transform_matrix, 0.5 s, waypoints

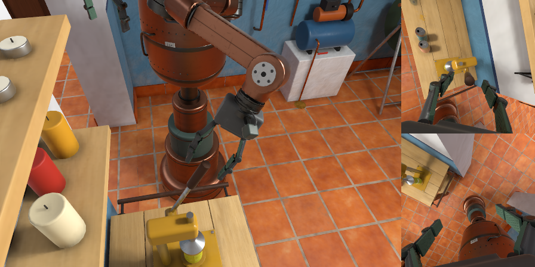R 432 29 1496, 0 0 -100, 0 -100 0, 138. L 620 535 1354, 47 -24 -85, 25 -89 39, 80. Camera 949 749 1913, -54 -38 -75, -57 82 -1
right matrix: 1.000 0.001 -0.002 0.432 0.001 -1.000 0.001 0.029 -0.002 -0.001 -1.000 1.496; gripper: 0.138
left matrix: 0.848 0.247 0.468 0.620 0.391 -0.889 -0.240 0.535 0.357 0.387 -0.850 1.354; gripper: 0.080

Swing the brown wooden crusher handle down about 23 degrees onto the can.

right matrix: 1.000 0.001 -0.001 0.431 0.001 -1.000 0.001 0.030 -0.001 -0.001 -1.000 1.496
left matrix: 0.851 0.243 0.465 0.576 0.387 -0.889 -0.243 0.558 0.355 0.387 -0.851 1.436; gripper: 0.101
